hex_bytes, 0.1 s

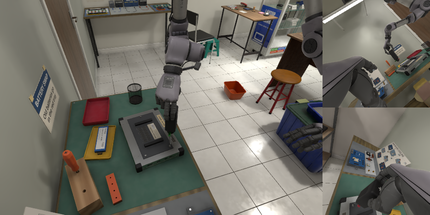R 38 443 477, -1 100 -2, -24 -2 -97, 35, tips 15 21 124, 23 71 125, 5 72 125, -12 43 56, -28 40 51. L 458 496 374, -68 73 -8, 73 68 9, 96, tips 15 12 123, 26 -105 124, 5 -106 125, -16 -106 122, -40 -102 103. Base. Camera 688, 0 66 75, 100 0 0

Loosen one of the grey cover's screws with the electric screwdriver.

7FD7FE7E9800800800C87800800800800800800800800800800800800800800800800800800800800800000800800800800800800800800800800800800800800800800800800
